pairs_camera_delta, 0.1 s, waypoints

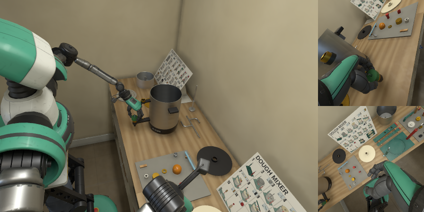R 37 239 604, -23 -3 97, 58 80 16, 30, tips 15 24 125, 24 69 125, 6 69 125, -10 40 66, -22 39 60. L -154 71 1340, -7 76 64, -92 -29 25, 33, tips 15 -22 124, 24 -69 126, 6 -70 125, -10 -43 56, -22 -42 51. Base. Camera 1034, 6 -77 -64

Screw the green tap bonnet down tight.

R: position x=+0 y=+0 z=+1 rotation rx=+0.1 ry=+0.2 rz=+0.1 grip=-1 thumb thumb_x=+0 thumb_y=+0 thumb_z=+0 index index_x=+0 index_y=+0 index_z=+0 middle middle_x=+0 middle_y=+0 middle_z=+0 ring ring_x=+0 ring_y=+0 ring_z=-1 little little_x=+0 little_y=+0 little_z=+0 | L: position x=+0 y=-1 z=+1 rotation rx=-1.3 ry=+10.7 rz=+8.9 grip=-14 thumb thumb_x=-1 thumb_y=-17 thumb_z=-4 index index_x=-1 index_y=+9 index_z=-2 middle middle_x=+0 middle_y=+7 middle_z=-2 ring ring_x=+0 ring_y=+0 ring_z=+0 little little_x=+0 little_y=+0 little_z=+0 | base forward=+0 left=+0 turn_left=+0.0
